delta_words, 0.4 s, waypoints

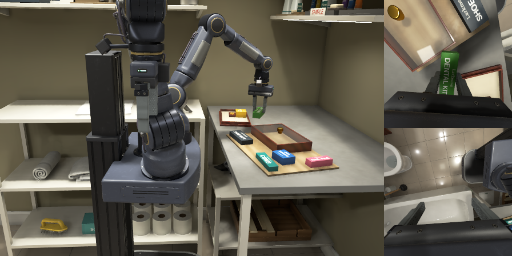R -88 202 668, 0 100 0, 3 0 100, 110. L 330 423 1544, 0 100 0, -91 0 41, 35. Base. Camera 531, 0 32 95, 100 -1 0

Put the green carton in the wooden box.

R right 0 L left 43 down 15 away 110 ccw 18 close 2 B500500500
